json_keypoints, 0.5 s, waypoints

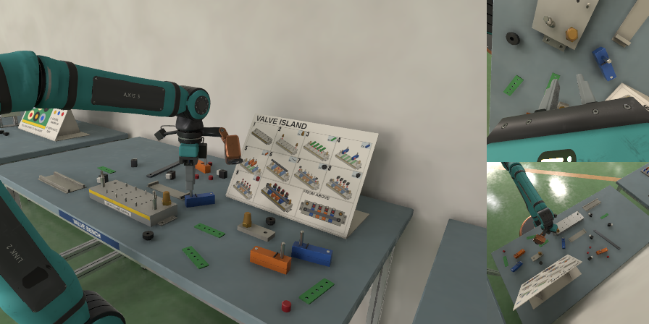R 379 -87 112, 0 1 -100, 90 44 1, 34. Camera -385 -568 469, 88 37 -31, 40 -92 4
{"arm": {"points": [378.7, -88.6, 232.3, 354.9, -99.2, 112.1, 403.2, -75.6, 112.5]}}

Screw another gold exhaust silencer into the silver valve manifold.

{"arm": {"points": [397.7, -256.2, 221.2, 377.7, -277.0, 101.1, 417.4, -234.3, 101.2]}}
